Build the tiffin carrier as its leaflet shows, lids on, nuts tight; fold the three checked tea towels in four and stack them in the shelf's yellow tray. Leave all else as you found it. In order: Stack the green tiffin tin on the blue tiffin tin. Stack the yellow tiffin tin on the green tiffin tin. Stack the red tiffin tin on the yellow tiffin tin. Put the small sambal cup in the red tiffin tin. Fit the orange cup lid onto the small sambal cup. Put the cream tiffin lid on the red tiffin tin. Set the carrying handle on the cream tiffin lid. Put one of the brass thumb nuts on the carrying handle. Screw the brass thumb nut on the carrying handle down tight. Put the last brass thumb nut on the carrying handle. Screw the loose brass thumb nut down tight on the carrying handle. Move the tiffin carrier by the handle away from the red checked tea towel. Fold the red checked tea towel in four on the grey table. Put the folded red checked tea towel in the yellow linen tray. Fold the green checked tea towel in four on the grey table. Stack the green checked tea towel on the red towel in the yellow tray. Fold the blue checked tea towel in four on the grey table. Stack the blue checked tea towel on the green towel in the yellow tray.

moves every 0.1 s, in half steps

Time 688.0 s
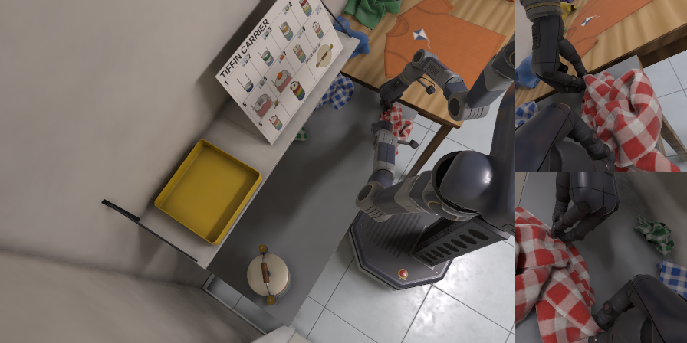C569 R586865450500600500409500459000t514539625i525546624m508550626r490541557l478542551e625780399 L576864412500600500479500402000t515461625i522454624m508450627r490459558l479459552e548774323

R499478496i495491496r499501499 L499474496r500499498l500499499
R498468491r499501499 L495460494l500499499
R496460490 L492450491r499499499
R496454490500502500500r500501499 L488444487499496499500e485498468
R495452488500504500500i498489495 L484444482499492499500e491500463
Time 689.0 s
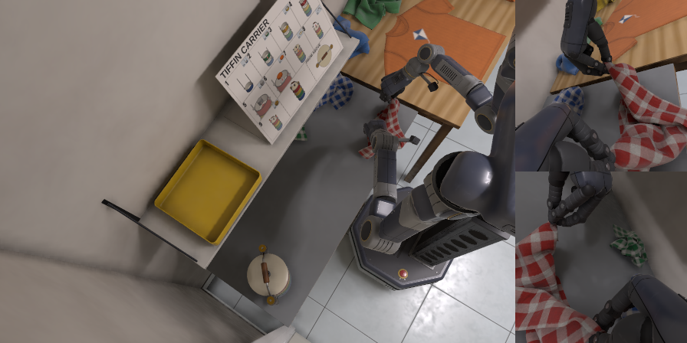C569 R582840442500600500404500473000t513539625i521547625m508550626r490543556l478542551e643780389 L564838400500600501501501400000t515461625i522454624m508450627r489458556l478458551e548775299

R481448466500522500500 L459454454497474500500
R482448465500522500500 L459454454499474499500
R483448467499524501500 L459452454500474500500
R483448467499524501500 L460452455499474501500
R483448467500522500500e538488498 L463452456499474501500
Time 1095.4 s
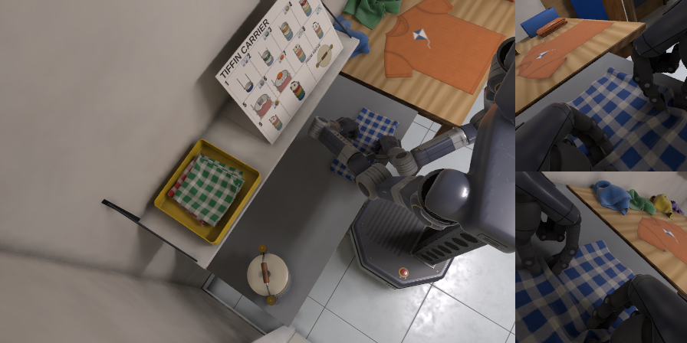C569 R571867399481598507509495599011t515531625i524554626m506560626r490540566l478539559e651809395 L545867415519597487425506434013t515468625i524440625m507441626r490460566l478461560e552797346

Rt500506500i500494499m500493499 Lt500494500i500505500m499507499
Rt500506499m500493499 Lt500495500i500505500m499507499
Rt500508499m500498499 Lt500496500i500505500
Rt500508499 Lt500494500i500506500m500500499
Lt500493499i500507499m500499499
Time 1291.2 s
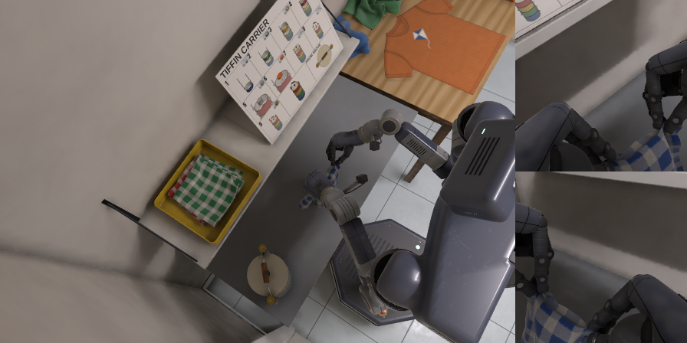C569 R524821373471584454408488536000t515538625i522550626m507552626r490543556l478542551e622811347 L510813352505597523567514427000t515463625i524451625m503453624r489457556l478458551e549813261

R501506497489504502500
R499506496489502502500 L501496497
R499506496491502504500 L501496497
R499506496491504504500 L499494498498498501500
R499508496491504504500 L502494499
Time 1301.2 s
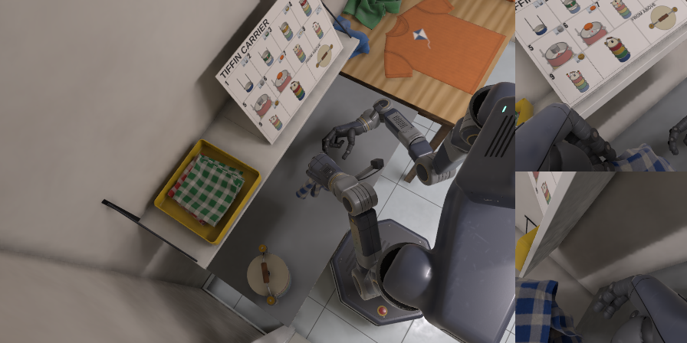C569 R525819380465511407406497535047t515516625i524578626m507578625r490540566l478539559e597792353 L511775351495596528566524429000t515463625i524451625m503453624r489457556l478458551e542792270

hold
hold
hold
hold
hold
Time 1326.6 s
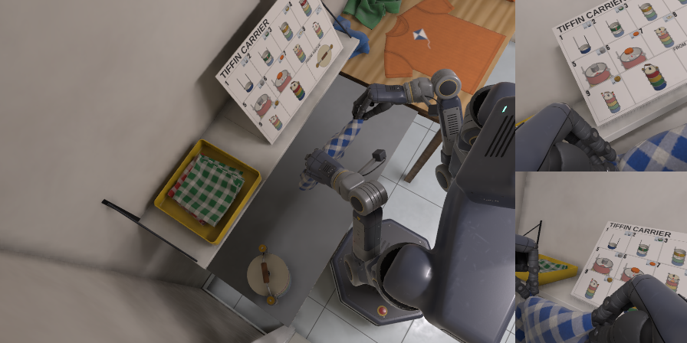C569 R538756381440573468420448531000t515543626i525553626m508553626r490543556l478542551e611792347 L507760351489590541577534446000t515463625i524451625m503453624r489457556l478458551e536791279

R485504491 L493518490509508489500
R485502491501500497500 L495518492509506489500
R486502493501500494500 L496520491508508490500
R486504493501502494500 L495520489508508490500
R483504492501502494500 L493520490509506489500
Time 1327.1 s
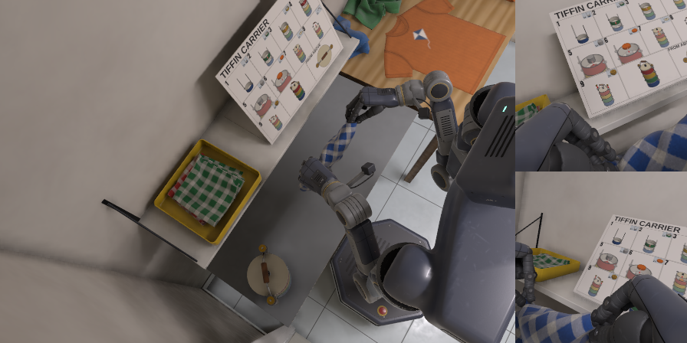C569 R533758379443576469418452532000t515543626i525553626m508553626r490543556l478542551e608792348 L506765349501587549576531443000t515463625i524451625m503453624r489457556l478458551e543793269

R485504491501500494500 L493520490511506491500
R485502491501500494500 L495520492511508491500
R486502490502502496500 L495518492508508490500
R486504490504502495500 L495518492507506488500
R487504492503502493500 L495520492509506489500
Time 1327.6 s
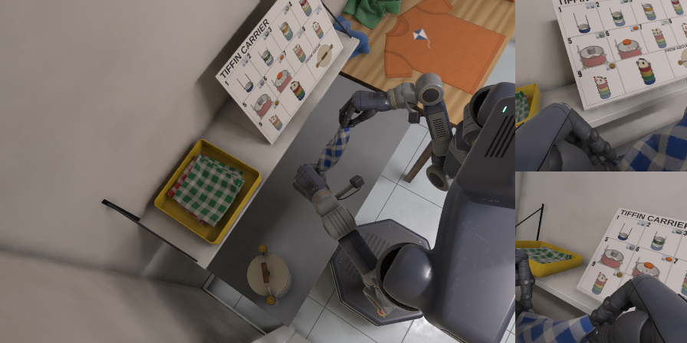C569 R529759377447580471416456531000t515543626i525553626m508553626r490543556l478542551e605793349 L504771348514582555575528440000t515463625i524451625m503453624r489457556l478458551e550792262

R487502492504502495500 L496522493509506489500
R489502491504500495500 L497520492507506488500
R491502489504502495500 L498520494507506488500
R492502488504502495500 L499520496507506488500
R493500490504502495500 L499520496507506488500
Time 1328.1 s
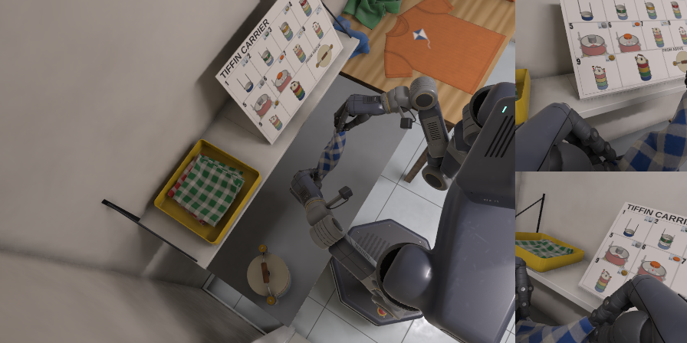C569 R526760375451583475414459531000t515543626i525553626m508553626r490543556l478542551e602793350 L504776347526576559574524437000t515463625i524451625m503453624r489457556l478458551e555792259

R495500492505502497500 L499518496507506488500
R495502492505502497500 L499520496508506487500
R495502492504502495500 L498520497508506487500
R495500489504502495500 L498520497507506488500
R493500490505502497500 L499520496507506488500
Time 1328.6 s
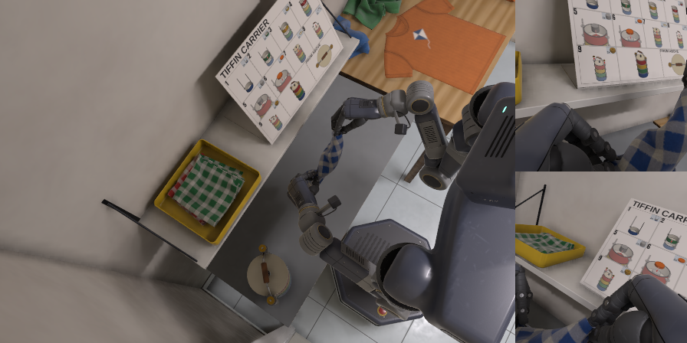C569 R524761373454586479413462531000t515543626i525553626m508553626r490543556l478542551e600792350 L503782346538568563573519435000t515463625i524451625m503453624r489457556l478458551e557791258

R493502490505502497500 L499522496507506488500
R496502491504502495500 L499522496507506488500
R496500491504502495500 L499520496506506487500
R495500492505502497500 L501520497506504487500
R495502492505502497500 L501520497507504488500
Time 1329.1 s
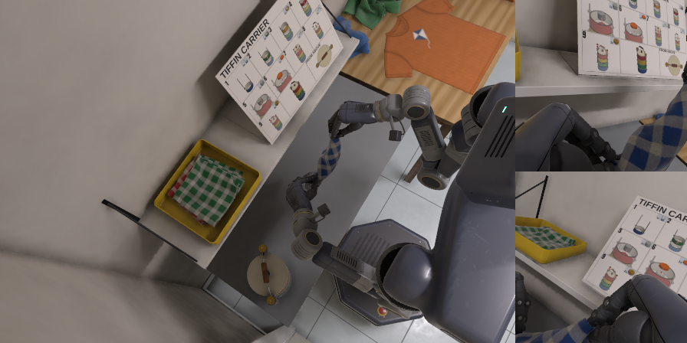C569 R522761371457589484412464531000t515543626i525553626m508553626r490543556l478542551e598792350 L503787346549559564572515432000t515463625i524451625m503453624r489457556l478458551e558791259

R493502490504504495500 L501520497507504488500
R493502490504504495500 L501520497507504488500
R495502492505502497500 L502518499508504490500
R495502492505502497500 L502518499506504491500
R495500489503502498500 L503520501505502489500
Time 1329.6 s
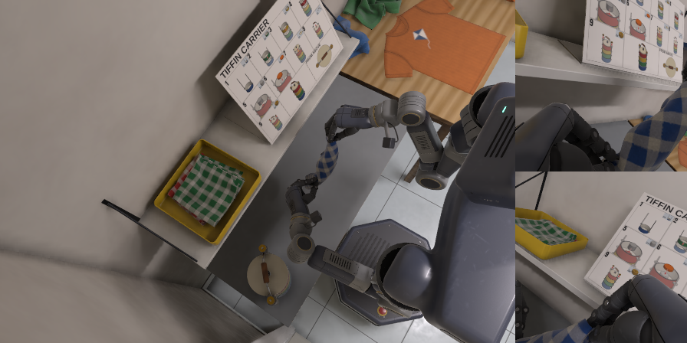C569 R519762369461591488412466532000t515543626i525553626m508553626r490543556l478542551e596792350 L503792345557549566570512430000t515463625i524451625m503453624r489457556l478458551e558791259

R496500491504502495500 L503520501505502489500
R495500492504502495500 L503520501505504489500
R495502492505502497500 L502518499505504489500
R495502492505502497500e489498491 L502518499506502491500
R496502491504502495500 L503518501504502492500
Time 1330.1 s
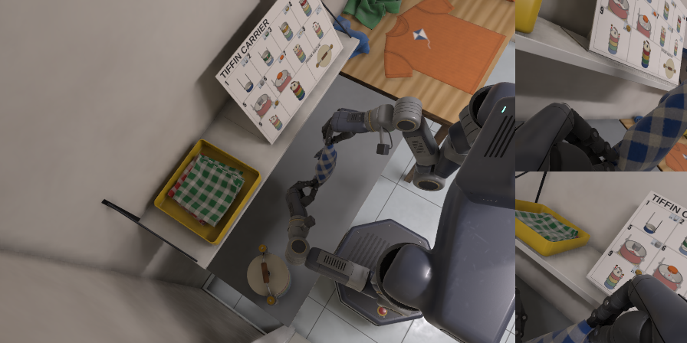C569 R518763368464593493411468533000t515543626i525553626m508553626r490543556l478542551e593792349 L503797346563541566570509429000t515463625i524451625m503453624r489457556l478458551e558792260

R496500491 L504516499504502492500
R498500494502500499500
R502500499 L502502499
hold
hold
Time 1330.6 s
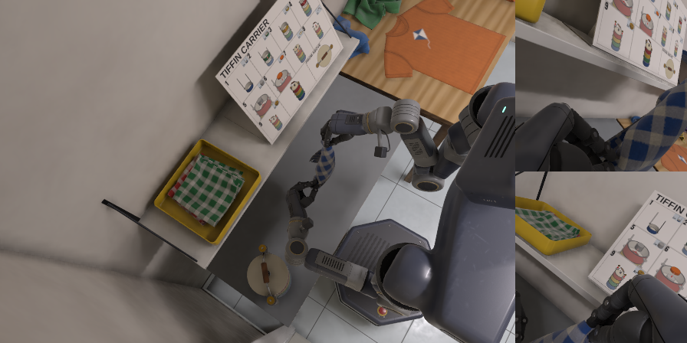C569 R517763367465594494411469533000t515543626i525553626m508553626r490543556l478542551e591791348 L504799346565537567569508428000t515463625i524451625m503453624r489457556l478458551e558792260

hold
hold
R503498501 L503498501
hold
L503500501
hold
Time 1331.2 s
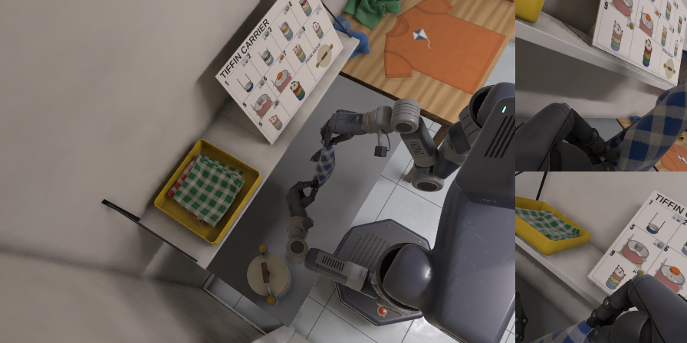C569 R517763367465594494411469533000t515543626i525553626m508553626r490543556l478542551e591791348 L504799346565537566569507428000t515463625i524451625m503453624r489457556l478458551e558792260

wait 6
Lt503479492i497510496m502507496r500500501
Lt502490496i500499500m502498499r500501503l501501502
Lt501505499i501487500m503485501r500501504l501502506
Lt500512500i501482501m502479501r500502508
Lt499515501i500480499m502480501r500501504
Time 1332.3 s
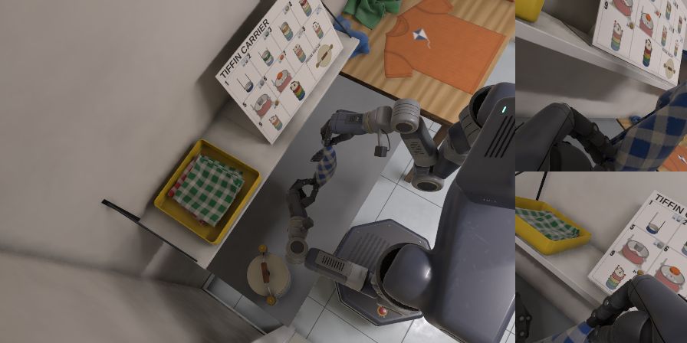C569 R517763367465594494411469533000t515543626i525553626m508553626r490543556l478542551e591791348 L504799346565537566569508428010t516466624i524442626m506440625r490459561l479460556e558792260

Lt499510501i499488500m501490501
Lt500504500r500500502l500500502
Lr500501503
Li500501500r500500502
Lr500500502l501500501
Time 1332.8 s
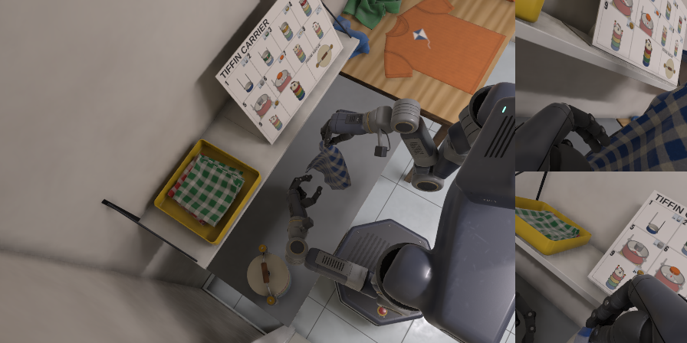C569 R517763367465594494411469533000t515543626i525553626m508553626r490543556l478542551e591791348 L504799346565537566569507428031t515476624i523430626m507430626r490460565l478461559e558792260

hold
hold
hold
L508502490t500501500i500499500m500499500
L511506481t500503500i500497500m500498500
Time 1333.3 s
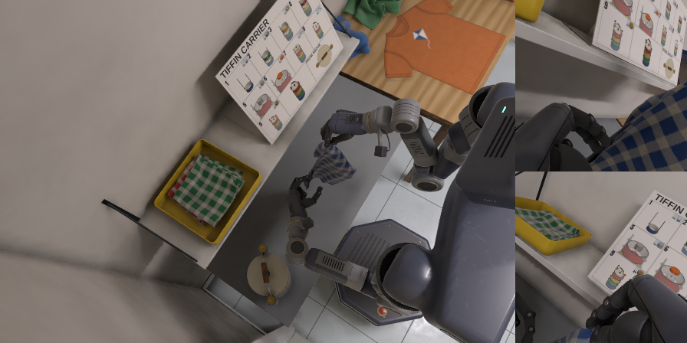C569 R517763367465594494411469533000t515543626i525553626m508553626r490543556l478542551e591791348 L504799346565537566569508428031t515476624i524431626m507430626r490460566l479461559e558792259

L514510474
L518516473m499498500
L519526478497496502500
L521538481496494505500t500501500i500499500
L522542483497494507500
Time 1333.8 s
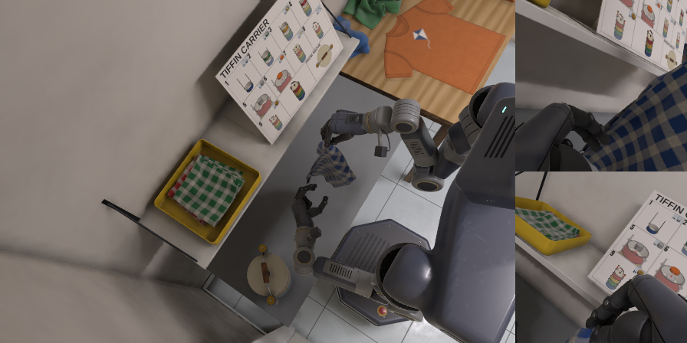C569 R517763367465594494411469533000t515543626i525553626m508553626r490543556l478542551e591791348 L508806339562539567571508430037t515479624i524428626m506427626r490460566l479461559e565790256

L521544484499492506500t500501500m500499500
L522544486498492504500
L523544485496492505500t500501500i500499500
L521542484496492505500
L521542484496494505500t500501500
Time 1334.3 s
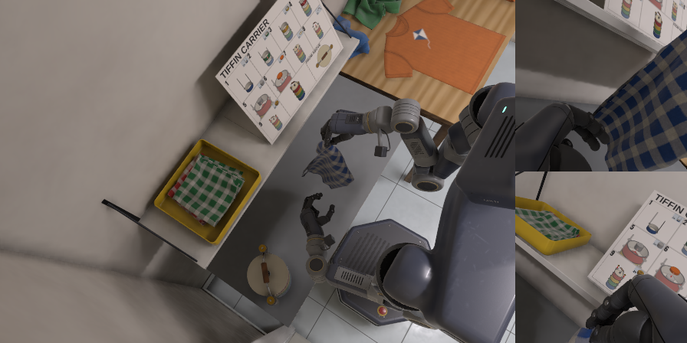C569 R517763367465594494411469533000t515543626i525553626m508553626r490543556l478542551e591791348 L513818335555544571576509435039t515480624i524426626m506426626r490460566l479461559e574786252

L518534488498496504500
L513524491498496504500
L507512496
L503502498
hold
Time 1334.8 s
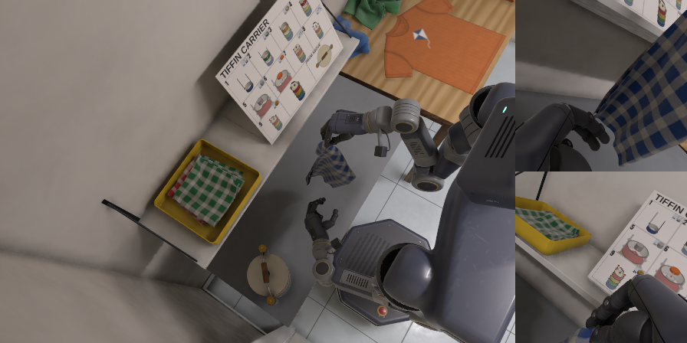C569 R517763367465594494411469533000t515543626i525553626m508553626r490543556l478542551e591791348 L516824333552547571577510437039t515480624i524426626m506426626r490460566l479461559e576785250

hold
hold
hold
hold
hold
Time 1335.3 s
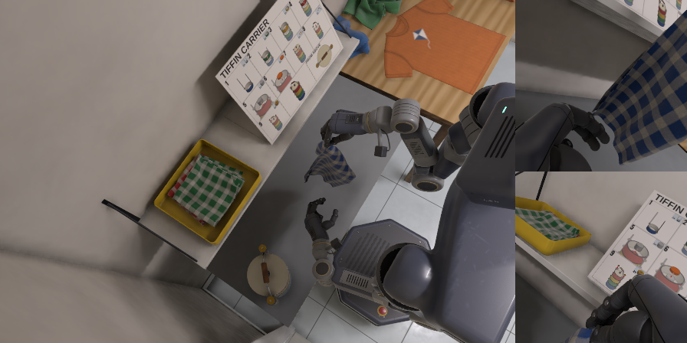C569 R517763367465594494411469533000t515543626i525553626m508553626r490543556l478542551e591791348 L516824333552547571577510437039t515480624i524426626m506426626r490460566l479461559e576785250

hold
hold
hold
hold
hold
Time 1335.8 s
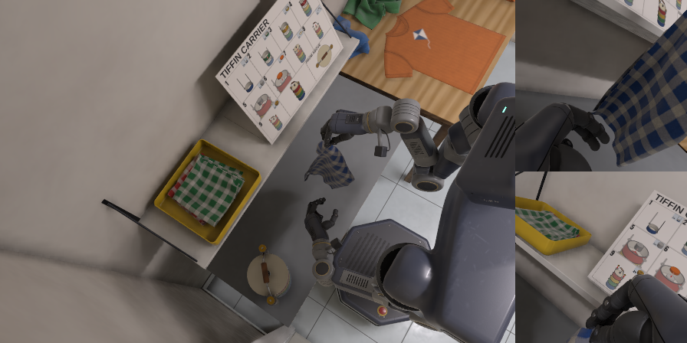C569 R517763367465594494411469533000t515543626i525553626m508553626r490543556l478542551e591791348 L516824333552547571577510437039t515480624i524426626m506426626r490460566l479461559e576785250

hold
hold
hold
hold
hold
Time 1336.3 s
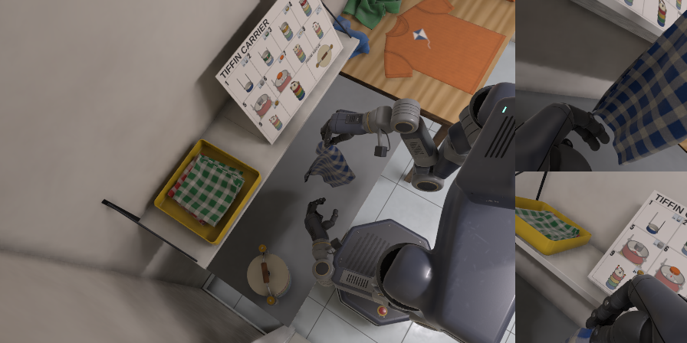C569 R517763367465594494411469533000t515543626i525553626m508553626r490543556l478542551e591791348 L516824333552547571577510437039t515480624i524426626m506426626r490460566l479461559e576785250

hold
hold
hold
hold
hold
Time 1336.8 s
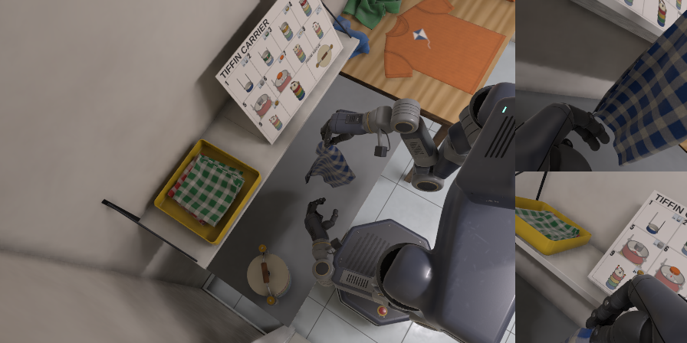C569 R517763367465594494411469533000t515543626i525553626m508553626r490543556l478542551e591791348 L516824333552547571577510437039t515480624i524426626m506426626r490460566l479461559e576785250

hold
hold
hold
hold
hold
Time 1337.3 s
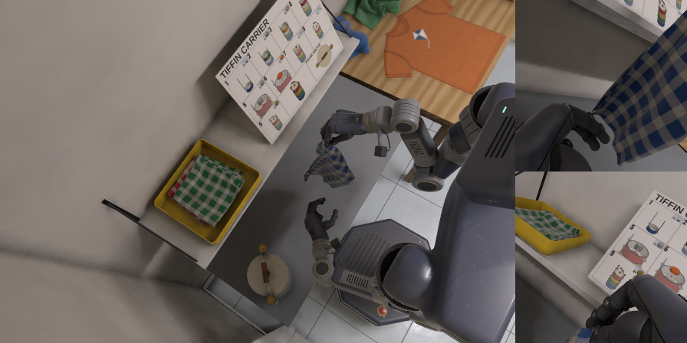C569 R517763367465594494411469533000t515543626i525553626m508553626r490543556l478542551e591791348 L516824333552547571577510437039t515480624i524426626m506426626r490460566l479461559e576785250

hold
hold
L496498508500496500500
L488496518499492498500t500499500
L480492525497488499500
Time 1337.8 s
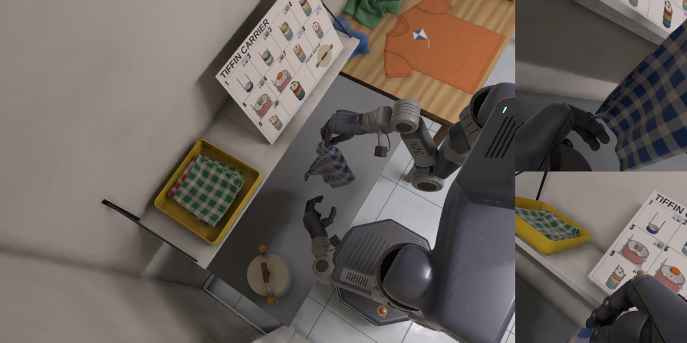C569 R517763367465594494411469533000t515543626i525553626m508553626r490543556l478542551e591791348 L514824336550547573580509440039t515480624i524426626m506426626r490460566l479461559e576785251

L477492530496484501500i500501499m500501499
L477492530494484499500
L477492530496484498500i500502500
L477490530496486498500t501495499i500503500m500502500r500500499
L477490530496486498500t500498500i500501500m500501500r501500500
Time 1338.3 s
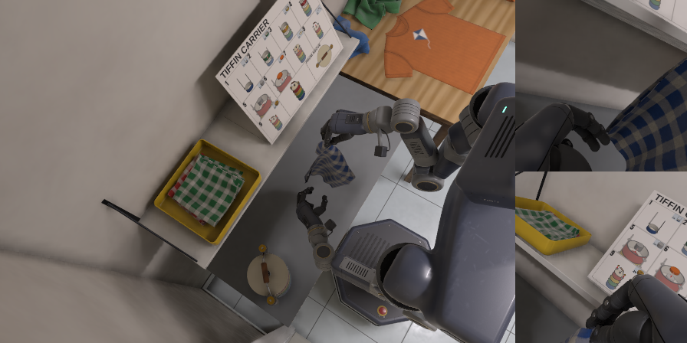C569 R517763367465594494411469533000t515543626i525553626m508553626r490543556l478542551e591791348 L506822345540549577587505452034t515477624i524429625m506428625r490460566l479461559e573786251

L478492529496486498500t501494499i500502499m500502499r500500499
L479494526493486497500t500502500i500499500m500499500r500500501
L479492526494486499500t500496500i500503500m500502500r500500499
L479492526496488498500t500502501i500500501m500501501r500500501
L481494522496490498500t500495500i500502500m500502500r500500499
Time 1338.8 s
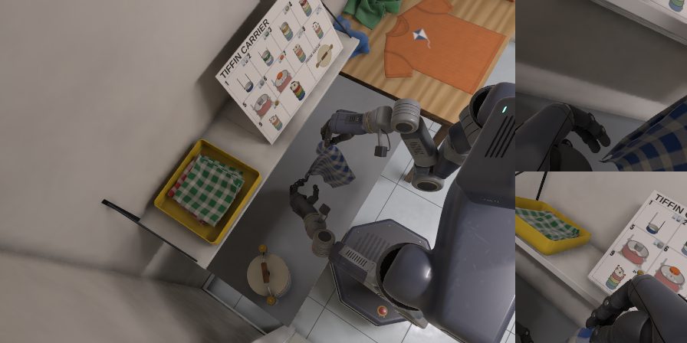C569 R517763367465594494411469533000t515543626i525553626m508553626r490543556l478542551e591791348 L499820353532552580593501463031t515475624i524430625m506430625r490460566l479461559e569788253

L485494517496492498500t500502500i500499500m500500501r500500501
L494496509
L499498503500498500500
hold
hold
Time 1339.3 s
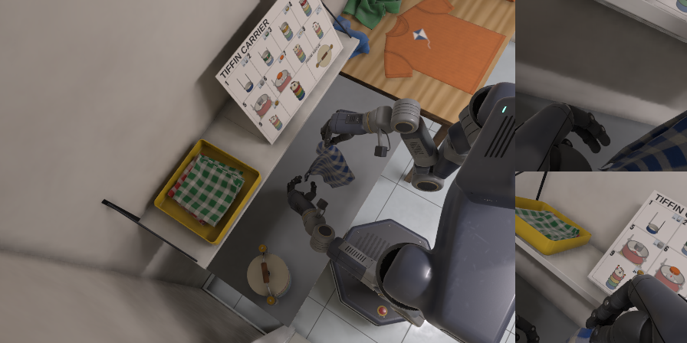C569 R517763367465594494411469533000t515543626i525553626m508553626r490543556l478542551e591791348 L498820355529552580594500465032t515477624i524430625m506430626r490460567l479461559e567789254

L505504504t500499500m500501499r500500499
L507508510t500500501
L507510514
L508510516t500499500
L510508515i500501500
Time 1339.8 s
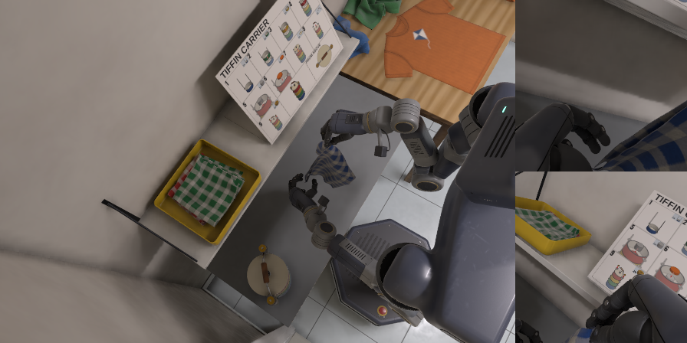C569 R517763367465594494411469533000t515543626i525553626m508553626r490543556l478542551e591791348 L499822358530553580594500465031t515476625i524430625m506431625r490460566l479461559e565789254

L509508513
L507508514
L506508513
L504506507
hold
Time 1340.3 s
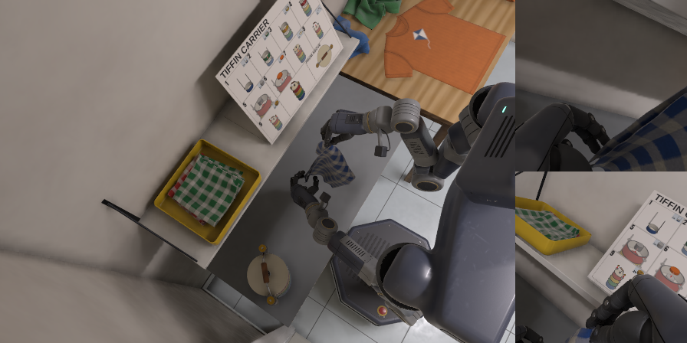C569 R517763367465594494411469533000t515543626i525553626m508553626r490543556l478542551e591791348 L500824361530553580594500465030t515475624i524431625m506431625r490460566l479461559e564790255

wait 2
Lt500496500i500504500m501504500
hold
Lt500496500i500504500
Lt500496500i500505500m500504500
Lt500496500m500504500
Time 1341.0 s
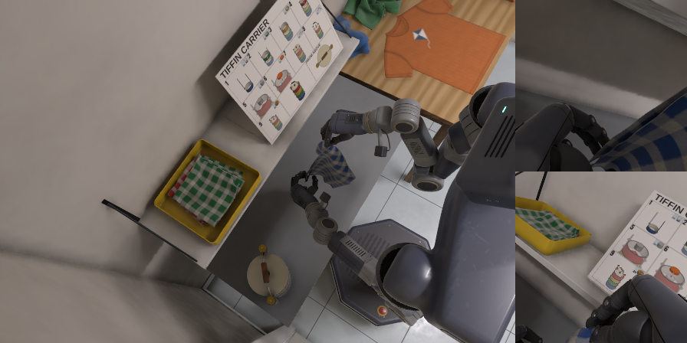C569 R517763367465594494411469533000t515543626i525553626m508553626r490543556l478542551e591791348 L500824361529553580594500465021t515471624i524436625m507435625r490460566l479461559e564790255

Li500505500m500504500
Lt499496500i500505500m500504500
Lt499496500i500505500m500504500
Lt500496500i500505500m500504500
Lt500496500i500505500m500504500
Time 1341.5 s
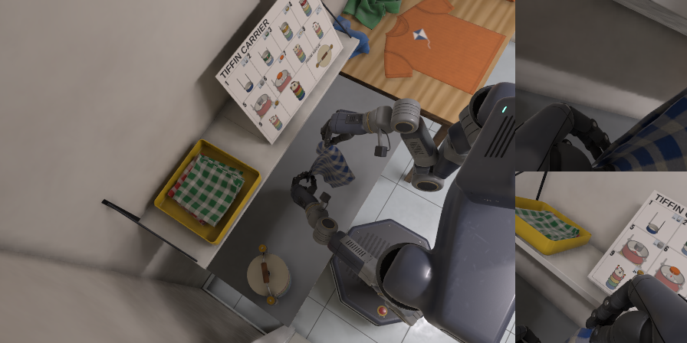C569 R517763367465594494411469533000t515543626i525553626m508553626r490543556l478542551e591791348 L500824361529553580594500465008t515465624i524443625m507442625r490460566l479461559e564790255

Lt500496500i500505500m500504500
Lt500496500i500505500m500504500
Lt500496500i500506499m500504500
Lt500495500i500506499m500505500
Lt500493500m499505500
